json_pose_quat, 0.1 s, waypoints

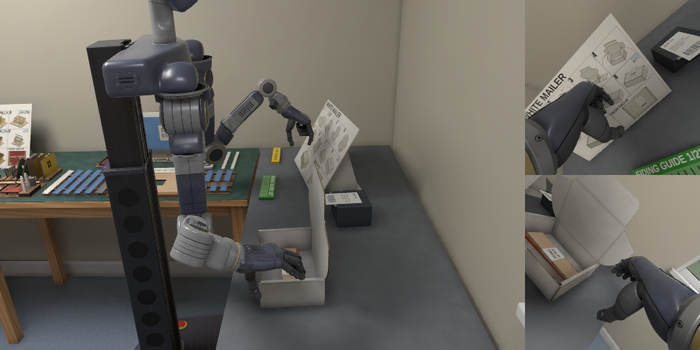R 261 -453 136, 32 11 -94, 89 29 34, 83, tips 15 -2 124, 21 96 125, 4 96 125, -12 96 122, -27 93 108. L 439 308 181, 2 -1 -100, -99 16 -2, 31, tips 15 -15 124, 15 -79 125, 6 -44 74, -10 -40 66, -21 -39 59. Base. Camera 190 -1266 749, 6 91 -40, 100 -9 -5
{"right": {"position": [0.261, -0.453, 0.136], "rotation": [0.099, 0.576, 0.799, 0.142], "gripper": 0.083, "thumb": [0.015, -0.002, 0.124], "index": [0.021, 0.096, 0.125], "middle": [0.004, 0.096, 0.125], "ring": [-0.012, 0.096, 0.122], "little": [-0.027, 0.093, 0.108]}, "left": {"position": [0.439, 0.308, 0.181], "rotation": [0.002, -0.648, 0.762, -0.011], "gripper": 0.031, "thumb": [0.015, -0.015, 0.124], "index": [0.015, -0.079, 0.125], "middle": [0.006, -0.044, 0.074], "ring": [-0.010, -0.040, 0.066], "little": [-0.021, -0.039, 0.059]}, "base": [0.000, 0.000, 0.000]}

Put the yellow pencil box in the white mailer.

{"right": {"position": [0.260, -0.453, 0.136], "rotation": [0.099, 0.575, 0.800, 0.143], "gripper": 0.084, "ring": [-0.012, 0.097, 0.122], "little": [-0.027, 0.097, 0.106]}, "left": {"position": [0.431, 0.369, 0.171], "rotation": [-0.002, -0.653, 0.757, -0.013], "gripper": 0.030, "middle": [0.006, -0.043, 0.073]}}
